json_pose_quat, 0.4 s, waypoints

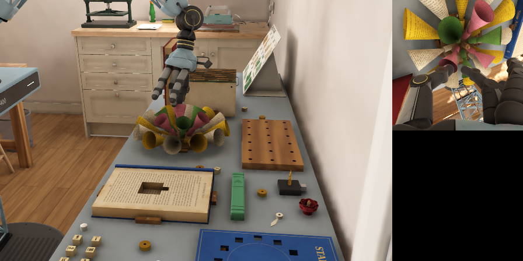R 706 85 945, -15 -32 -94, -28 -89 35, 15, tips 0 -21 176, 30 112 166, 0 18 178, -30 114 166. Base. Camera 831 -1224 1379, -4 92 -38, 100 4 0
{"arm": {"position": [0.706, 0.085, 0.945], "rotation": [0.173, 0.972, -0.153, -0.049], "gripper": 0.015, "thumb": [0.000, -0.021, 0.176], "index": [0.030, 0.112, 0.166], "middle": [0.000, 0.018, 0.178], "ring": [-0.030, 0.114, 0.166]}, "base": [0.000, 0.000, 0.000]}

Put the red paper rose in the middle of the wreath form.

{"arm": {"position": [0.706, 0.091, 0.991], "gripper": 0.050, "thumb": [0.000, -0.040, 0.176], "index": [0.030, 0.124, 0.157], "middle": [0.000, 0.036, 0.178], "ring": [-0.030, 0.121, 0.160]}, "base": [0.000, 0.000, 0.001]}
